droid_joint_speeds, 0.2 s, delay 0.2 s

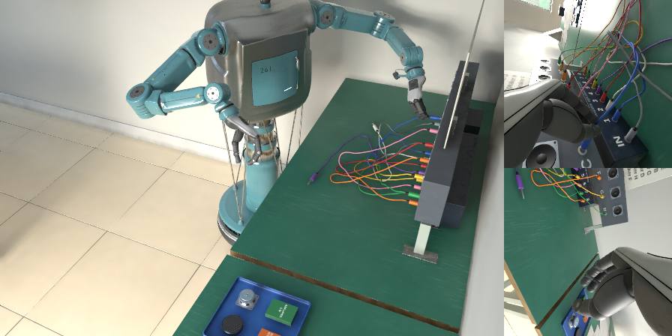R joints 33 66 -24 131 46 -68 -7, 485 -316 227, 38 -37 -85, 69 72 -1, 24, tips 15 27 124, 21 67 125, 4 66 125. L joints 12 72 -11 110 67 -41 -41, 508 416 161, 44 32 -84, -59 81 0, 2, tips 15 -37 125, 21 -54 126, 5 -54 126. Torso joints 293. Base. Camera 1545 -815 1114, -70 35 -62, 47 88 -4

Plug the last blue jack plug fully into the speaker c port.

[0.03, -0.03, -0.02, -0.01, -0.01, -0.02, -0.01, 0.75, 0.000, 0.000, 0.000, 0.000, 0.000, 0.000, 0.000, 0.000, 0.000, 0.28, -0.14, -0.13, -0.27, 0.16, -0.10, -0.30, 1.00, 0.002, -0.010, -0.005, 0.000, 0.000, 0.000, 0.000, -0.002, -0.005, 0.000, 0.000, 0.000, 0.00]
